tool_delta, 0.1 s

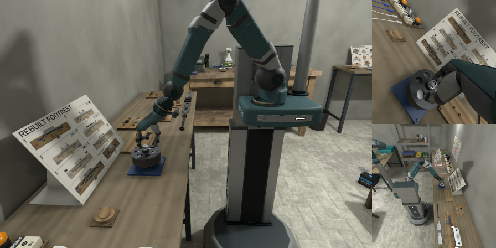R -164 404 758, 0 100 0, -98 0 -21, 26, tips 15 21 124, 14 80 126, 7 44 74. Base. Camera 508, -2 39 92, 100 4 0

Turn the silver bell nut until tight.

R493501500500500501501t500500500i500498500m500500500 B500500500
